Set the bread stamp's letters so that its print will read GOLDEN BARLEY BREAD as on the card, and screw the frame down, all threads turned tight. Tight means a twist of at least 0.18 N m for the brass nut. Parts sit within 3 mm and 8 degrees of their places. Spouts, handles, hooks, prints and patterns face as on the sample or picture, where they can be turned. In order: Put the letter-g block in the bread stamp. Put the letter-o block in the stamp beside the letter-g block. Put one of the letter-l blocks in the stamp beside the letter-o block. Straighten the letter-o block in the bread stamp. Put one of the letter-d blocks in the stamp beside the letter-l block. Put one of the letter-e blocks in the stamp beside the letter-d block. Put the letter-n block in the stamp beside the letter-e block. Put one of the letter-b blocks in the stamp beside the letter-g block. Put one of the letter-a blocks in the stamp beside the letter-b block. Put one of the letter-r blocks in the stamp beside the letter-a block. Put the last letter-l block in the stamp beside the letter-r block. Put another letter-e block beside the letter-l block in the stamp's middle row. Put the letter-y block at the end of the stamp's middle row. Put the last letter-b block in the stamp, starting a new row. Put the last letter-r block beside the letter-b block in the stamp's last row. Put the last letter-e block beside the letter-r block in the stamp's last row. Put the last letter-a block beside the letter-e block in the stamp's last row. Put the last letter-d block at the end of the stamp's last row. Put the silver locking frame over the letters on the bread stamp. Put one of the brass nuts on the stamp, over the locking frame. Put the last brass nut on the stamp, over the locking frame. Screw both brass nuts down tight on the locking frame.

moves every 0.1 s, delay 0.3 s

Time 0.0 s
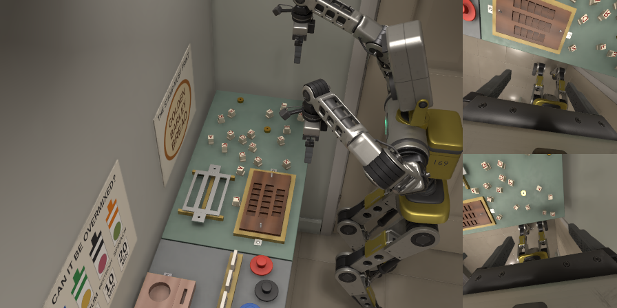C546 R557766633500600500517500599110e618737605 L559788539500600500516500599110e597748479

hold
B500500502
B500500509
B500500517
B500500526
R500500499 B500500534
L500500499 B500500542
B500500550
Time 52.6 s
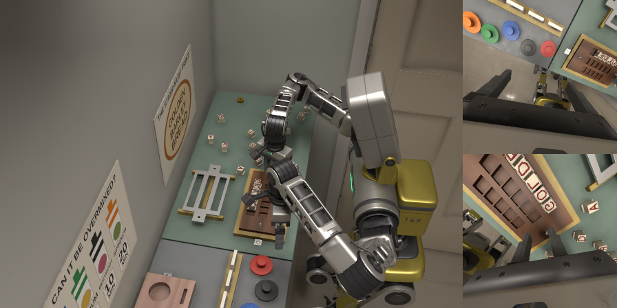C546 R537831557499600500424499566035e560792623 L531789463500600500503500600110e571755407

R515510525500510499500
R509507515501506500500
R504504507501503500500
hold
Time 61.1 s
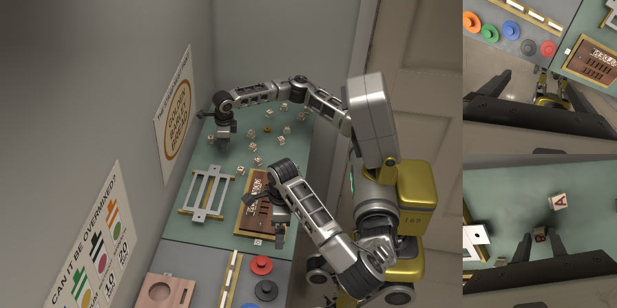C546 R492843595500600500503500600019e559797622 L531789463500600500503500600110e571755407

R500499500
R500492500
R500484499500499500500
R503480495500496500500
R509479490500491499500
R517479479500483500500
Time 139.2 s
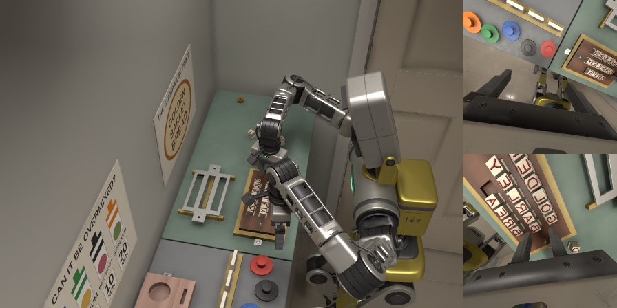C546 R528831553500600499415500553035e556792618 L531789463500600500503500600110e571754407

R489510538500512500500
R493509527501509500500
R496507516501505500500
R498504507500502500500
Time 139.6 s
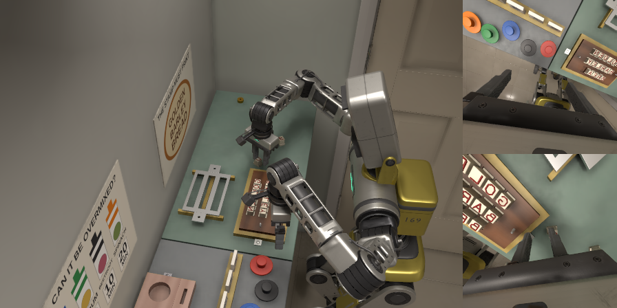C546 R523834573500600499429500570035e566795629 L531789463500600500503500600110e571754407

R499502502500501500500
hold
hold
R500508499e501500501
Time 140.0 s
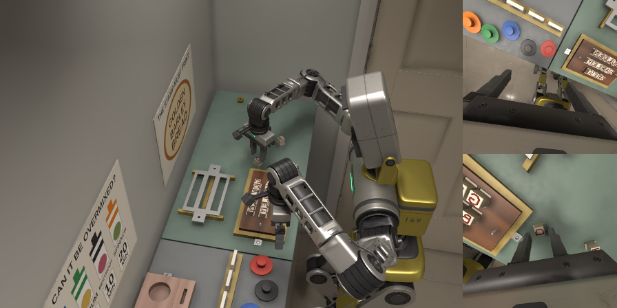C546 R522837577500600500433500574035e569796630 L531789463500600500503500600110e571754407

R500515499e501503501
R500515499e501505501
R500510499500499500500e501503501
R500505500
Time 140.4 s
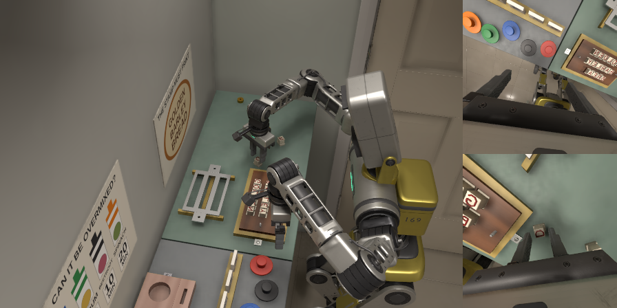C546 R522840577500600500433500574035e569797630 L531788463500600500503500600110e571754407

R500502500
hold
hold
R500500500500500500465
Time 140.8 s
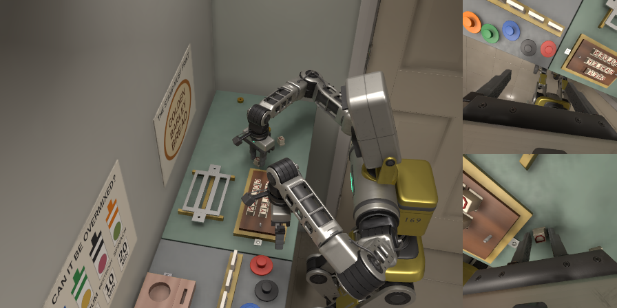C546 R522843577500600500432500573035e569798631 L531789463500600500503500600110e571754407

hold
hold
hold
R500499500
R500492500
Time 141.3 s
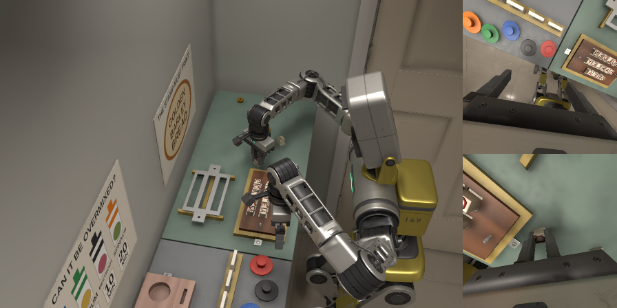C546 R522843577500600500432500573019e569798631 L531789463500600500503500600110e571754407

R500485499
R502480494500499500500
R503478487500496500500
R506479475500492500500
R509482463500489500500
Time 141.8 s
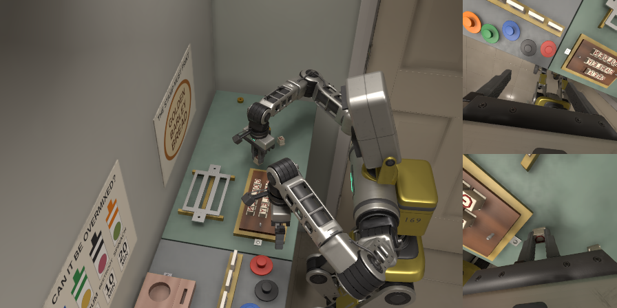C546 R522839576500600500432500573019e568796630 L531789463500600500503500600110e571754407

R511488453500487500500
R512494448500485500500e472490469
R513498446500484499500
R513500445499484500500
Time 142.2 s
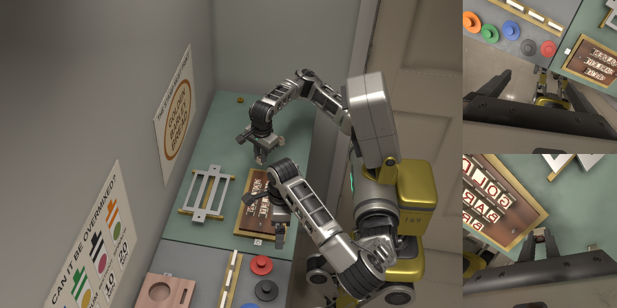C546 R525830564500600500423499564019e559792622 L531789463500600500503500600110e571754407

R513500445499484500500
R513500446500484500500
R512501451500486500500
R510502458499488500500
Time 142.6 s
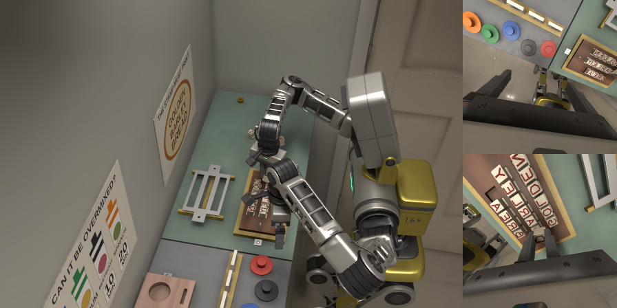C546 R530829539500600500410500543019e546789605 L531789463500600500503500600110e571754407

R507504471499491500500e493497475
R504506483499495500500
R501504492500498500500
R500501498500499500500
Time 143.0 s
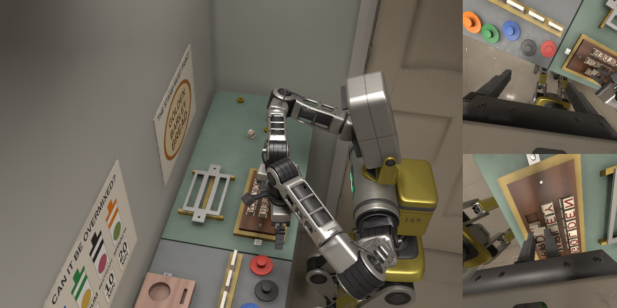C546 R534830519500600500403500524019e540788589 L531789463500600500503500600110e571754407

hold
hold
R500507500
R500514500
